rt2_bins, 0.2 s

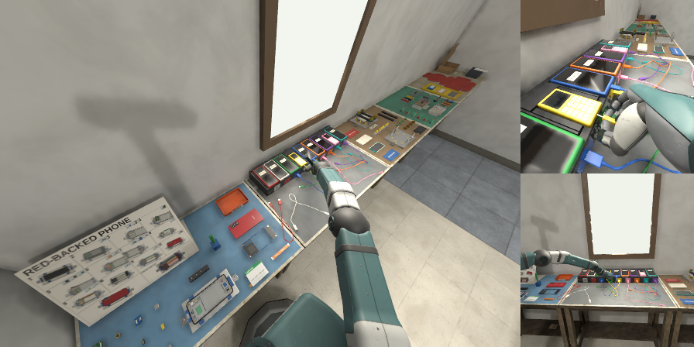R 621 609 53, -14 60 -79, 98 0 -17, 0, tips 17 37 105, 19 56 109, 6 44 68. Base. Head 52 50. Camera -12 234 825, 40 51 -77, 79 -62 0

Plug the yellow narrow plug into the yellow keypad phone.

0 128 128 128 128 128 128 255 128 128 128 128 128 128 128 128 128 128 128 128 128 128
